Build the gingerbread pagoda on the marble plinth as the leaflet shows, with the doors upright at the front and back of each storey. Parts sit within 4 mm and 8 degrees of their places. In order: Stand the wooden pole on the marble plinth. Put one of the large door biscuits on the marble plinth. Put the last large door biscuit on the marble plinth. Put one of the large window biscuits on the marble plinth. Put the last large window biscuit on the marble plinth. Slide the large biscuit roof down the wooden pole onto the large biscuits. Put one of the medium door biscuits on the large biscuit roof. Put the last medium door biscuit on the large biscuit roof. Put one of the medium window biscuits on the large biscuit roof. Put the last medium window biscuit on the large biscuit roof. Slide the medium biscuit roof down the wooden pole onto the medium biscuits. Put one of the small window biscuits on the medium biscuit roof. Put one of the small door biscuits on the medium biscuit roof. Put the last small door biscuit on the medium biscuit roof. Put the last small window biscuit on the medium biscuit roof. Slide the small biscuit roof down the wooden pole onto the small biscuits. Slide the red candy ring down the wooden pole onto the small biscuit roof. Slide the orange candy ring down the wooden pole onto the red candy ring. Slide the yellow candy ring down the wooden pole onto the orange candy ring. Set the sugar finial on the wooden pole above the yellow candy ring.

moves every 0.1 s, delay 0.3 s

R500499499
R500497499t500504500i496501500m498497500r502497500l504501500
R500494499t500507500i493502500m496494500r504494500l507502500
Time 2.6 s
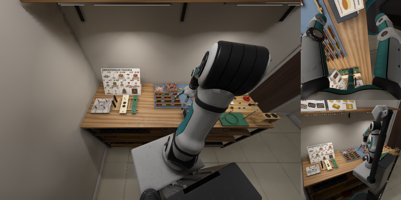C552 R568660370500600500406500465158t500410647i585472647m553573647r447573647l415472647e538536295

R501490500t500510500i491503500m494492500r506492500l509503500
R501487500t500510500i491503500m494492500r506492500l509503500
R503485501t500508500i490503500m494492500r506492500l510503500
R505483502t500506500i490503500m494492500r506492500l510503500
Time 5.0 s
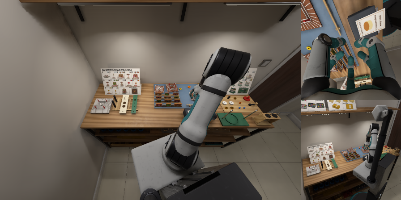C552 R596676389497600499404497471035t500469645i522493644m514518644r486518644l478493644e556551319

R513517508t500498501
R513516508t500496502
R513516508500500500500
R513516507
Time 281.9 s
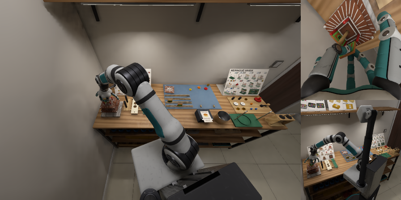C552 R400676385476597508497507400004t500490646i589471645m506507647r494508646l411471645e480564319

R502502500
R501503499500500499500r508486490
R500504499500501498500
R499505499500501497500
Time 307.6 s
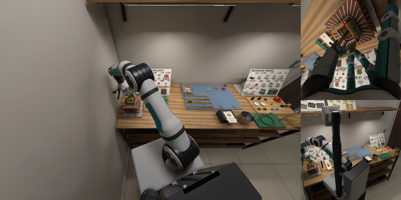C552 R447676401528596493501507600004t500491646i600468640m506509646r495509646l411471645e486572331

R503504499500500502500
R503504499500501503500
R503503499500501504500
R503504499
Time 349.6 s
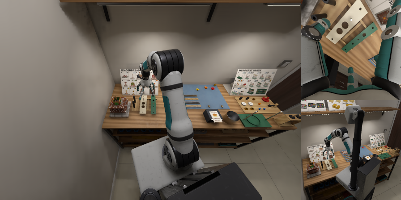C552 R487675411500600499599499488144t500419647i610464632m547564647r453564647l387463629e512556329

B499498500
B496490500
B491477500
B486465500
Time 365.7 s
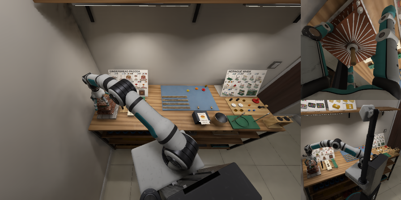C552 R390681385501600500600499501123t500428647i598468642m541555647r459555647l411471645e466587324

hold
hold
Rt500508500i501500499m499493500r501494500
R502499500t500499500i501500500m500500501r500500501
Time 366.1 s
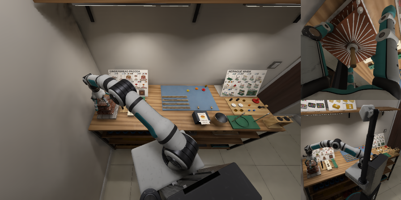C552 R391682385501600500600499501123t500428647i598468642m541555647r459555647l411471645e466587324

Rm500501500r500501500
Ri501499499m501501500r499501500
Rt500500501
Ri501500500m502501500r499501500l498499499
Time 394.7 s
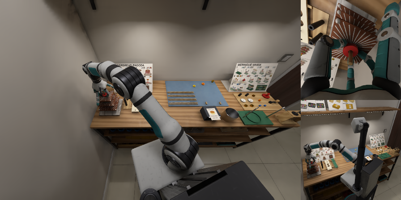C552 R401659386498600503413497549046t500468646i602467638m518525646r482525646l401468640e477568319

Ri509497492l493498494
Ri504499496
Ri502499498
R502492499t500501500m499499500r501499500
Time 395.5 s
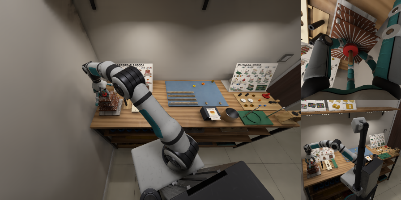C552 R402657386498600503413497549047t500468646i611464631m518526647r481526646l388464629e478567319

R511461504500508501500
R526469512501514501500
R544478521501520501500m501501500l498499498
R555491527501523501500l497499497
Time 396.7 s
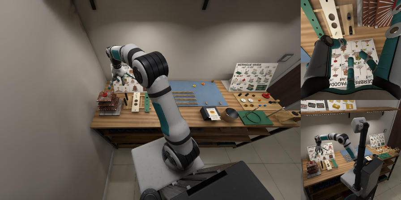C552 R442645408497600507457492590046t500469647i612464630m518525647r482525647l388464630e499554322

R536521521501513501500
R535521519501513501500
R534521518501512500500
R531519517501511500500
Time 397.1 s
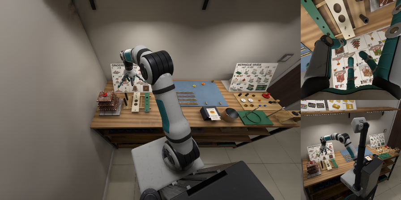C552 R459655418499600509478491597046t500469647i612464630m518525647r482525647l388464630e503557327

R527517515501510501500
R519512510501507500500
R509504504
R502500500
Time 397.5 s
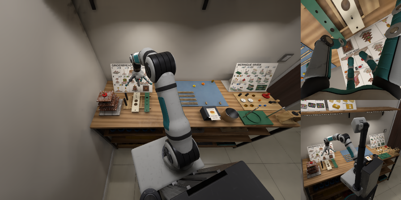C552 R471663425499600509493490599046t500469647i612464630m518525647r482525647l388464630e506560332

hold
hold
B499498500
B498493500
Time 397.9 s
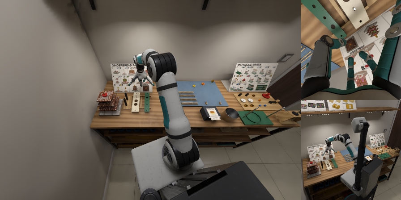C552 R476666428500599510499490599046t500469647i612464630m518525647r482525647l388464630e507561334

B495486500
R503498500500500501500 B492478500
B490471500
B488464500
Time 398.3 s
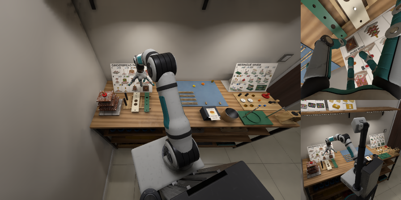C552 R476666428500599510499490599046t500469647i612464630m518525647r482525647l388464630e509561334

B486458500
B484453500
B483448500
B481444500
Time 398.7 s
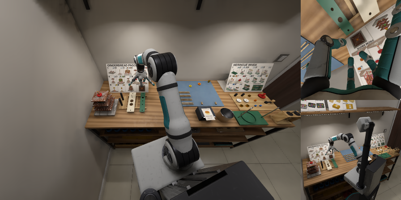C552 R476666428500599510499490599046t500469647i612464630m518525647r482525647l388464630e511561334

B480441501
B479439501
B478437500
B478436500
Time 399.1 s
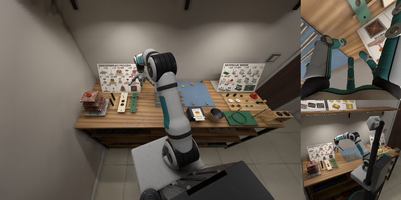C553 R476666428500599510499490599046t500469647i612464630m518525647r482525647l388464630e511561334

B478435500
B478436500
B479439500
R501499499 B480442500
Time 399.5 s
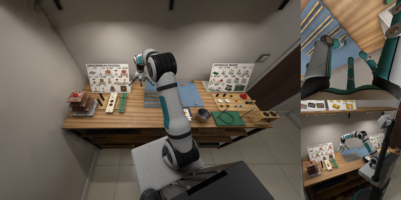C552 R475666428500599510499490599046t500469647i612464630m518525647r482525647l388464630e511561334

B481445500
B483449500
B484454500
B486459500
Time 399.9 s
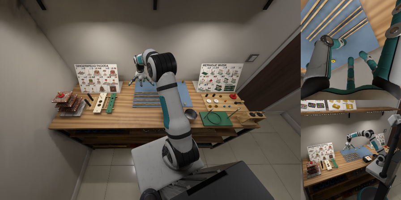C552 R475666428499599510499490599046t500469647i612464630m518525647r482525647l388464630e510561334

B488465500
B491472500
B493479500
B495486501
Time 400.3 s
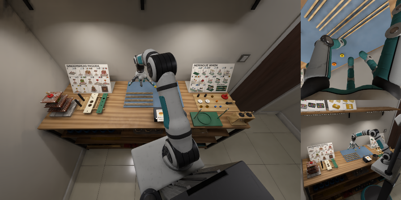C552 R475666428499599510499490599046t500469647i612464630m518525647r482525647l388464630e509561334

hold
hold
hold
hold
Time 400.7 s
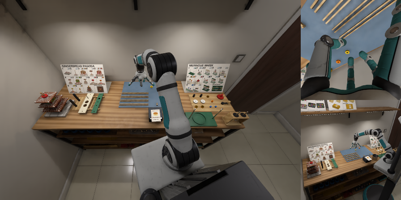C552 R475666428499599510499490599046t500469647i612464630m518525647r482525647l388464630e507561334

hold
R504487500500497500500
R509478504500494500500
R524478513500495500500
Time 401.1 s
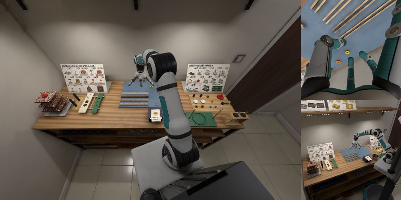C552 R476666428500599510499490599046t500469647i612464630m518525647r482525647l388464630e508561334

R540487523499497500500
R549499529499499500500
R550510531500501500500
R547520530500503500500
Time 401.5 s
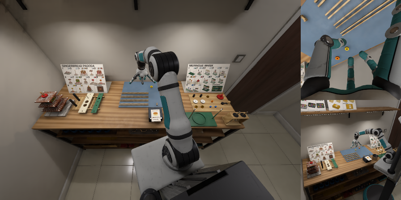C552 R482659432499599510493490599046t500469647i612464630m518525647r482525647l388464630e512561335

R544527528500503500500
R540531526500503500500
R536531525
R532530523501502499500
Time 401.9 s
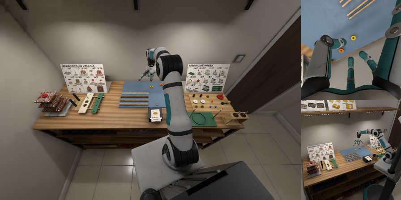C552 R502664445499600509495491599046t500469647i612464630m518525647r482525647l388464630e519571345

R529529521
R526527520501501500500
R524525518501501500500
R522523516
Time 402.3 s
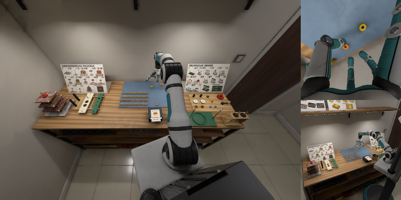C553 R517678455500600508498492600046t500469647i612464630m518525647r482525647l388464630e524587354

R518519513501501500500
R511511507
hold
hold
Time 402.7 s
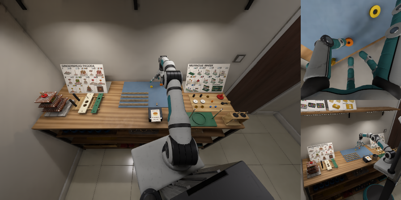C553 R525688463500600509499491600046t500469647i612464630m518525647r482525647l388464630e527599358

hold
hold
R500499499
R500506499
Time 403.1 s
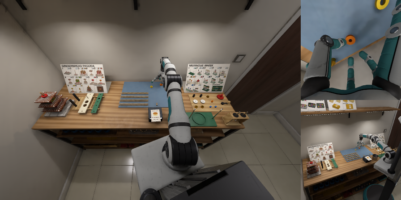C553 R528691465500600509500491600046t500469647i612464630m518525647r482525647l388464630e529605359

R499519499
R499528499499500500500
R500528499
R500520498
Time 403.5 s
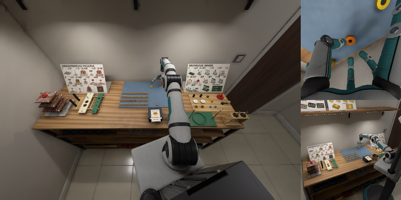C553 R528693465500600509500491600046t500469647i612464630m518525647r482525647l388464630e529605360

R500508498
hold
hold
hold
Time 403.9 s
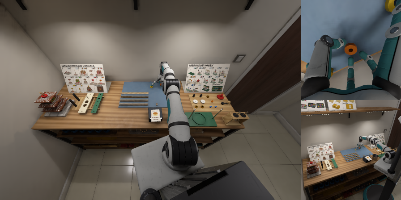C553 R528703465500600508500492600046t500469647i612464630m518525647r482525647l388464630e529614361

hold
hold
R499499498
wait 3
Rt500504500m498497500r503497500l499500499
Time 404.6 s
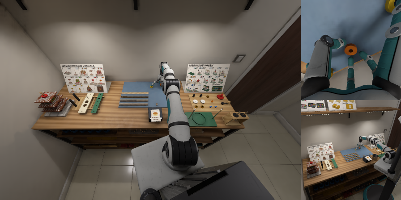C553 R528703465500600508500492600046t500469647i612464630m518525647r482525647l388464630e529614361

R501500499t500505500m497496500r503495500
Rt500506500m497496500r503495500
Rt500505500m497496500r503495500
Rt500505500m497496500r504495500
Rt500505500m497496500r504495500
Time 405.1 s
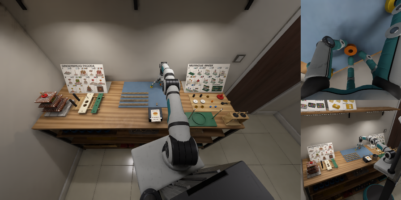C553 R528703465500600508500492600037t500474647i612464630m516522647r484521647l389464631e529615361

Rt500501500m496495500r501499499
Rt500504498m498497498r503496497
R500499499t500509495i496501503m495494496r506492495l501500500
R500493498t500514493i494502505m493491494r508489494l504501503
R500484498501499500500t500510495i494502505m495493496r506492496l506502505
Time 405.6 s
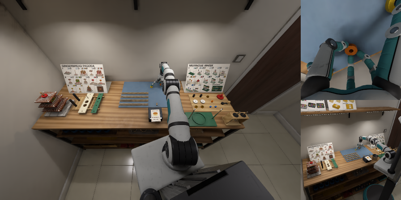C553 R528703465500600508500492600031t500477647i612464630m514519648r486519648l389464631e529615361

R496472495501496499500i494502505l505502504
R491464491500492499500i494502505l503501502
R480459484500491499500i494502504
R472458476500491499500t500510495i494502504m494492495r506492495
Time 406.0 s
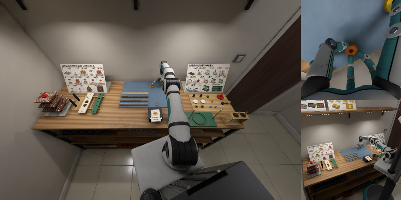C553 R528701465500600509499491600028t500478646i607465634m514519647r487518647l396466637e529611360

R464460470500491499500i493502504r507491495l498499499
R459463467500491500500t500512494i493502504m493491494r508491494
R456468465499491500500i493502504r508490494
R454471463499491500500i493502504
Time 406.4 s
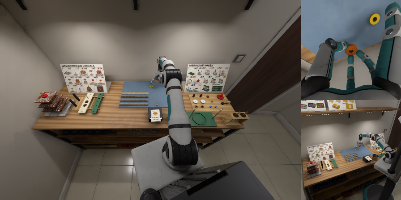C553 R520685459500600509487491599029t500478646i600468639m513519647r487518647l403469642e525591355

R453475463499490500500
R453477463499490500500
R455479464499490500500
R456479465500490500500
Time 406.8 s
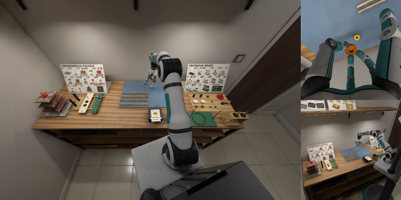C553 R502671444499600510474491596028t500478646i592470644m513518646r487517647l400468640e517571344

R458480467500491500500
R460481468499491500500
R462483469499491500500
R464483470499491501500
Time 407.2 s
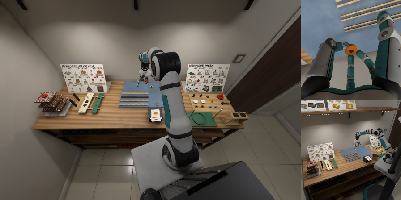C552 R482662429499600509459491591028t500478646i589471645m513518646r487517647l400467640e511560333

R465483472500491501500
R467484473500491500500
R468485473500492500500
R469485474499492500500
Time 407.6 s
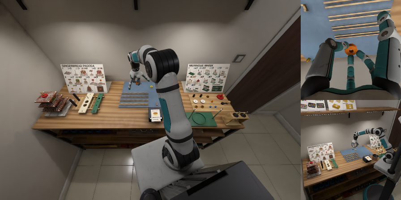C552 R463654415497600509446491584028t500478646i589471645m513518646r487517647l400467640e505553323

R470485475499492500500
R471486476500492501500
R473487477500493501500
R476488480500493500500
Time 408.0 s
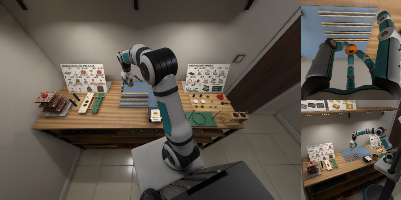C552 R449648404497600508436491577028t500478646i589471645m513518646r487517647l400467640e501550317

R485492487
R495496494
hold
hold
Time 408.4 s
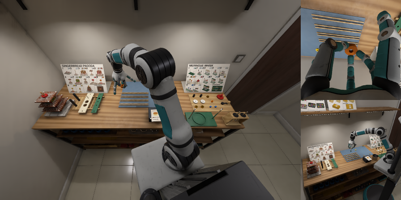C552 R437643395496600508429491570028t500478646i589471645m513518646r487517647l400467640e499548313

hold
hold
R502499500
R503500500
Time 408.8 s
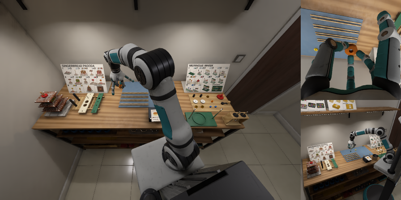C552 R437643394496600508429491570028t500478646i589471645m513518646r487517647l400467640e499548312

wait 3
B500501500
B502506500
B505515500
B509524500
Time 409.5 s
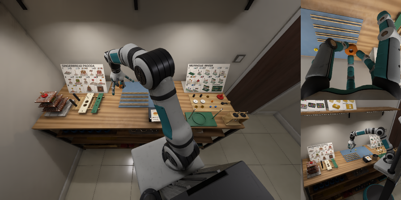C552 R437643395496600508429491570028t500478646i589471645m513518646r487517647l400467640e499548313

B511533499
R499499499 B514540499
B516547499
B518553500
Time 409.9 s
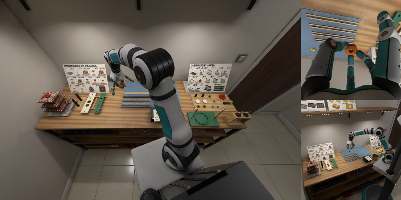C552 R437643395496600508429491570028t500478646i589471645m513518646r487517647l400467640e498549313

B520558500
B522562499
B523565499
B523567499
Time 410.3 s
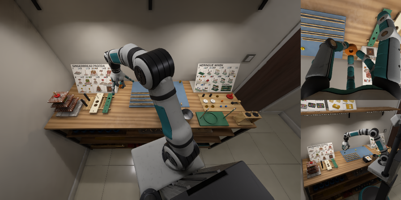C552 R437643395496600508429491570028t500478646i589471645m513518646r487517647l400467640e499548313

B523567499
B523566499
B522564500
B521562500
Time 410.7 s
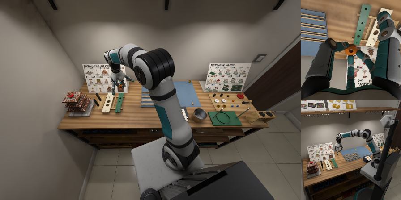C552 R437643395496600508429491570028t500478646i589471645m513518646r487517647l400467640e499548313

B520557499
B518552499
B516546500
B513539500
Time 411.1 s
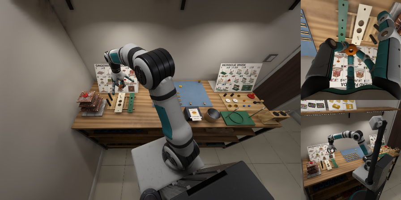C552 R437643395496600508429491570028t500478646i589471645m513518646r487517647l400467640e500548313

B511531500
B508522499
B505514500
hold
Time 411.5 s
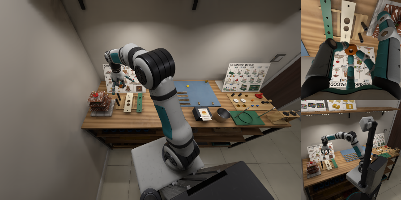C552 R438643395496600508429491570028t500478646i589471645m513518646r487517647l400467640e500548312

hold
hold
hold
hold
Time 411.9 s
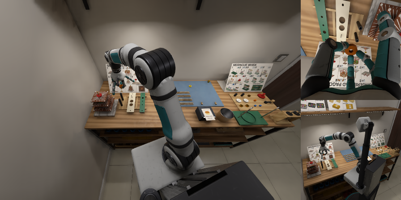C552 R438643395496600508429491570028t500478646i589471645m513518646r487517647l400467640e500548312

R497489498500498501500
R491479497500496501500
R475477494500492501500
R459484491500489502500
